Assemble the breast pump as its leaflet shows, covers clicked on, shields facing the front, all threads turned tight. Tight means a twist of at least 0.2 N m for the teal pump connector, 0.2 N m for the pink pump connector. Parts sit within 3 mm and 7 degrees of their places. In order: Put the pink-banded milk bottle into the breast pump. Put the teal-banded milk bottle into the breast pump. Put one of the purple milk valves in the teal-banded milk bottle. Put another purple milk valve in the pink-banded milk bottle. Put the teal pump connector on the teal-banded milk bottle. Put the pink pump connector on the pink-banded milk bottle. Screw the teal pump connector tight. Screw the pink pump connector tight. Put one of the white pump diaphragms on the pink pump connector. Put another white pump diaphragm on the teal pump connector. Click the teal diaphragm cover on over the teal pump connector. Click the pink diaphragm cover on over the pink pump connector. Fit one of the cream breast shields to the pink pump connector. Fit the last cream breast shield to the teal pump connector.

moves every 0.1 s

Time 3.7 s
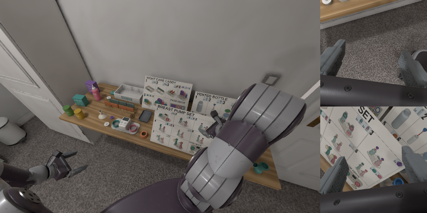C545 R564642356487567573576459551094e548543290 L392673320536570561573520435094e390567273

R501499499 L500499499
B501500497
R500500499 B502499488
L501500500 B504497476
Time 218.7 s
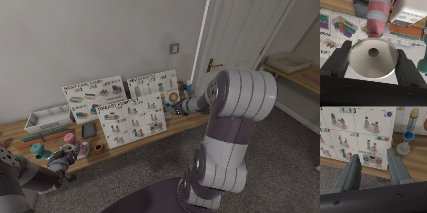C545 R513626373448564557574500567047e536537295 L377661330466549580408503460074e411566270

L498502503500502500500
L498502503
L498502503
hold
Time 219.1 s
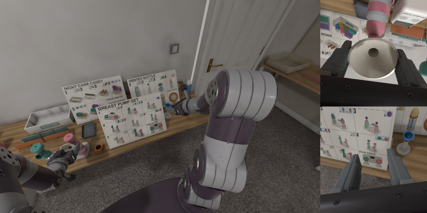C545 R513626373448564557574500567047e536537295 L376662332468549581408503462074e410567271

L500500500
hold
hold
L500500500500500500520
hold
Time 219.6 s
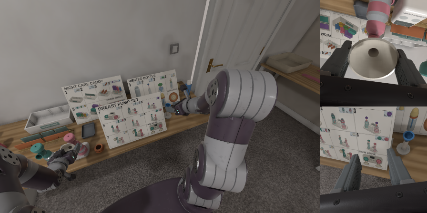C545 R513626374448564557574500567047e536537296 L376662332468549581408503462079e410568271

hold
L500499499
L501497496
L503495493
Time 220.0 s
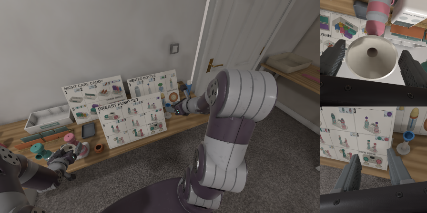C545 R514626373448564557574500567047e536537295 L376662331468549581408503462094e410567271

L505492487
L508488480
L510484474
L512482470
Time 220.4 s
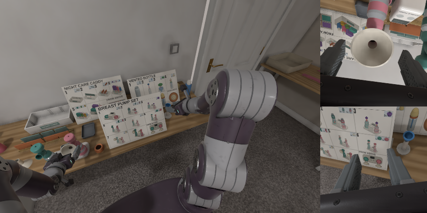C545 R513626373448564557574500567047e536537295 L379657324468549581408503461094e413562265

L511483472
L508486479
L505491488e501491493
Re500499500 L502496495
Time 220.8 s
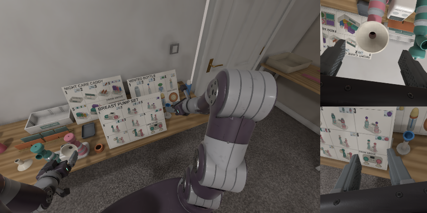C545 R513627374448564557574500567047e535537296 L383652315468549581408503461094e416557259

hold
hold
hold
B500502500
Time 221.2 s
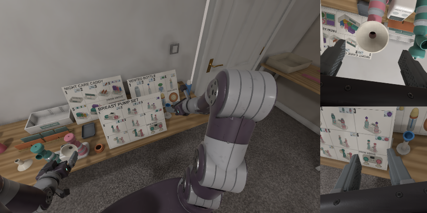C545 R513626374448564557574500567047e536537296 L383652314468549581408503462094e416556258

B499507500
B497515500
B496524500
B495532500
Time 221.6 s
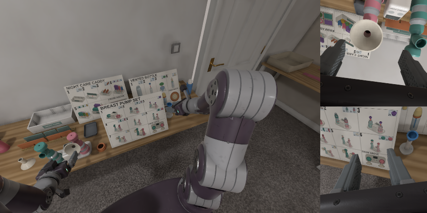C545 R513627373448564557574500567047e534537295 L382651314467549581408502461094e415556257

B494539500
B493546501
B492552501
B491557500
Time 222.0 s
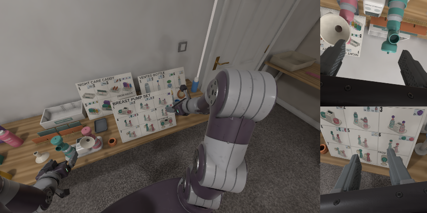C545 R513627373448564557574500567047e535537295 L383651314468549581408502461094e415556258

L499500498 B490561500
B490565501
B489568501
B489570500
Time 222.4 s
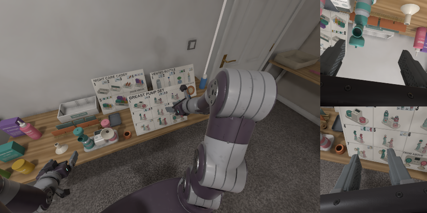C545 R513626374448564557574500567047e536537296 L383652314468549581408503461094e416556258

B489572500
B489571501
B489569501
B489568500
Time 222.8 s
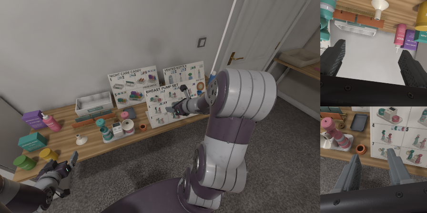C545 R514626374448564557574500567047e536537296 L383652315468549581408503462094e416556258

B490564500
B491560501
B492554501
R502500501 B492549500
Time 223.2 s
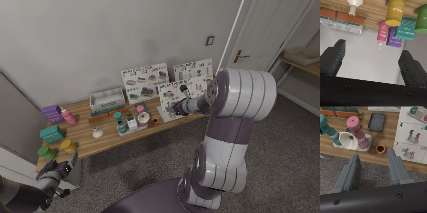C545 R514626374448564557574500567047e536537296 L383652315468549581408503462094e417556259

B493542500
B494536500
B496529500
B497520500
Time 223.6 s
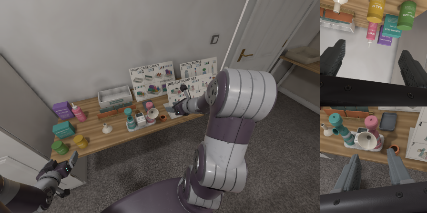C545 R514626374448564557574500567047e536537296 L384652315468549581408503462094e417556259

B498512500
hold
hold
hold
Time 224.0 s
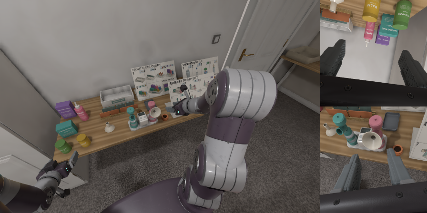C545 R514626374448564557574500567047e536537296 L383652315468549581408503462094e416556259

hold
hold
R491499500
R482499502500499500500
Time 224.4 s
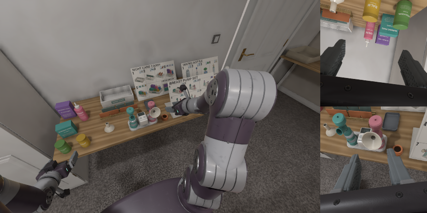C545 R512627374448564557574500567047e535537296 L383652315468549581408503462094e416556258

R469499504501498500500
R457499505501497500503
R448499506501497500500
R446498506501496500507
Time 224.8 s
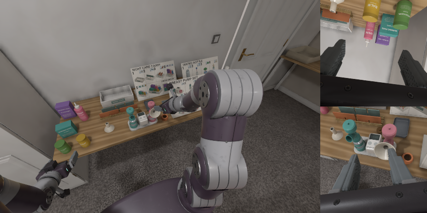C545 R495627376447564556572499570050e530538298 L383652314468549581408503461094e416556258

R445498506501495501500
R446498506501495501507
R446498507501496501500
R445498506501496501506
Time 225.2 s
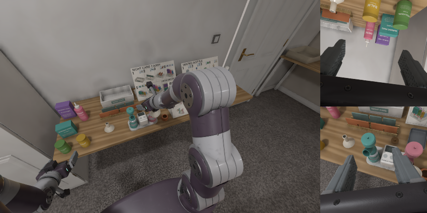C545 R472627380443563553567498574064e522541303 L383652314468549581408503461094e416556258

R445498506501495501500
R446499506501495500507
R448502506501496501500
R450507506500496501504
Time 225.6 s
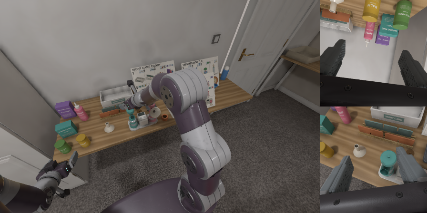C545 R449628383440563549562497578077e511545309 L383652314468549581408503461094e416556258

R456517505500495501500
R464529504500495501500
R469538504500495501500
R472543503500495501500
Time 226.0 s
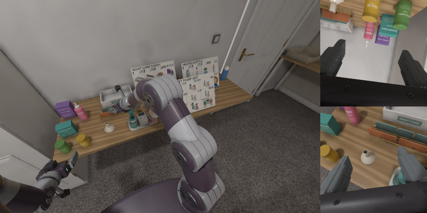C545 R432640385437564544556498583081e500556318 L383652314468549581408503461094e417556258

R473545503500495500500
R473546503500496500500
R473546503500496501500
R473546503499496501500
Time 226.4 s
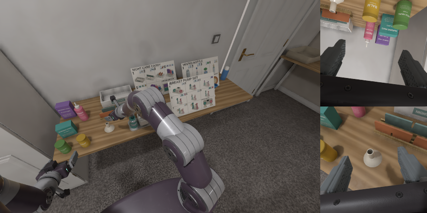C545 R419660386434564539551499586081e489573326 L383652314468549581408503461094e417556258

R475543503499496500500
R477541503
R483531502501499501500
R490519502
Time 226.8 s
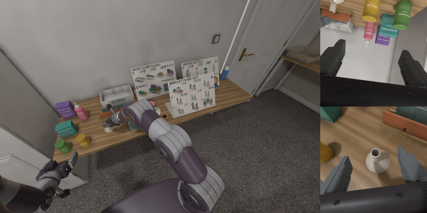C545 R409677387433565536547500588081e482590330 L384652314468549581408503461094e417556258

R496508501
hold
hold
hold
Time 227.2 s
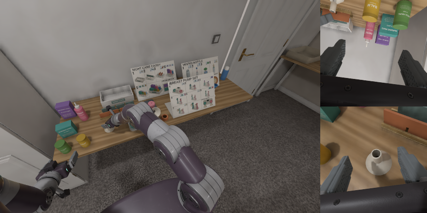C545 R408679387433564537547500588081e481593330 L383652314468549581408503461094e417556258

hold
hold
hold
R502499500
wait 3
R498502501500500500493
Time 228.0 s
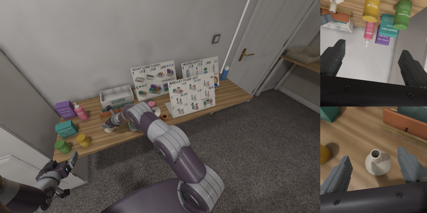C545 R408679388433564537547500588081e481593330 L383652314468549581408503462094e417556258

R493507504
R488513507500500500493
R485517509
R488519507500500501493
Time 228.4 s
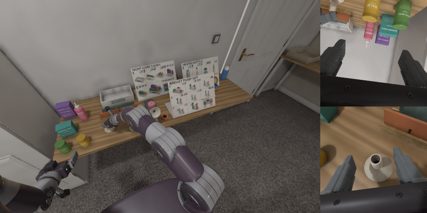C545 R403685390433565536547500588067e478601332 L383652314468549581408503461094e417556258

R493519505
R498515502500500501493
R500512500
R501508500501500500493
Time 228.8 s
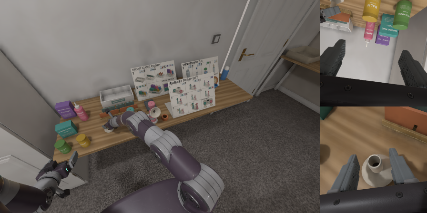C545 R401692392432564536547500588053e477610333 L383652314468549581408503461094e417556258

R501504500
R501501500
hold
hold
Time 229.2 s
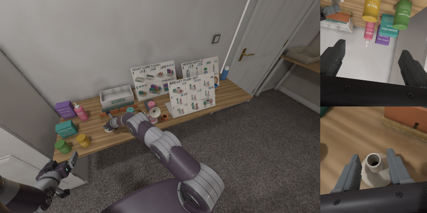C545 R401694392433564536547500588046e477611333 L383652314468549581408503462094e417556258

R502499499500500500493
hold
R501499499500500501493
hold
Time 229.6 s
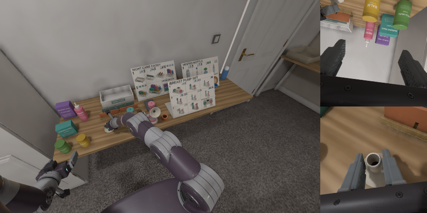C545 R401694392432564536547500588032e477611333 L383652314468549581408503462094e417556258

R502498499500500500493
hold
R501499500500500500493
R501499500
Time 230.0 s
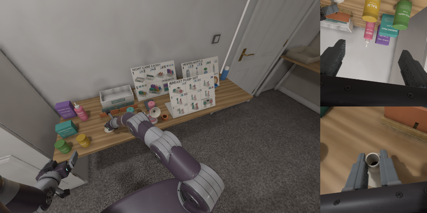C545 R401694392432564536547500588024e477611333 L383652314468549581408503462094e417556258

hold
hold
R502494499500500500493
R502487498499500500504 L502499500501500500500
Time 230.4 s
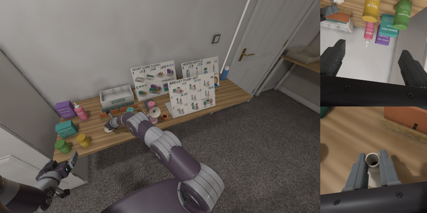C545 R401692392432564536547500588024e477611333 L384652314468549581408503462094e417556258

R504477497496502501500 L507499505504502497500
R508468495492505503500 L513500511507505494500
R514464491485510505500 L521501520513510489500
R517464488478514507500 L528501527518514483500
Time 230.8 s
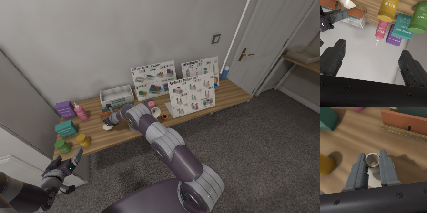C545 R404679390432566533556517581024e479597333 L390652321482540590406519473094e412560261

R518465487474517508500 L532501530519518478500
R519468487472518508500 L533501528517521475500
R519468488472519508500 L533501526513523473500
R519469487473519509500 L533501524509525473500
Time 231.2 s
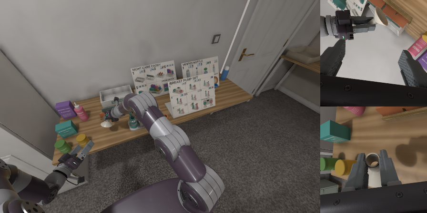C545 R412665385432569525570551549024e485581331 L403653333522519596417556508094e401573269

R522474486473520509500 L533502522504526473500
R525480485473520509500 L532502520500527474500
R528488483474520509500 L530502520496528475500
R531495481474521509500 L529502519492528476500
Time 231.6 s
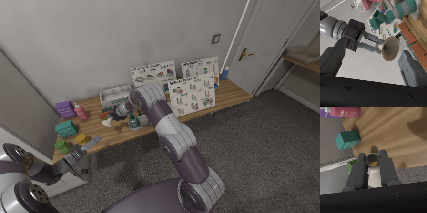C545 R422658379430568520570571503024e492569329 L416654343562504578453582533094e396585281

R532499480474521510500 L528503518489528478500
R533500480475522510500 L528503517487528481500
R533500480476522510500 L527503517486526485500
R533499480476521509500 L525503517486522488500
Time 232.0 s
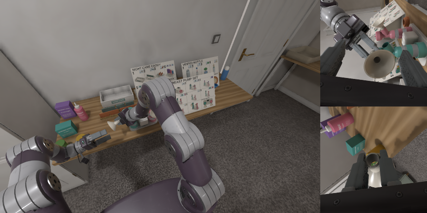C545 R436657370427565521552573456024e498562327 L427656350588497547490596526094e397598294

R534499480478520509500 L520502515490515492500
R534500480482517508500 L514502511494508496500
R527500484488511505500 L508500505497503499500
R518500489493506503500 L503499501
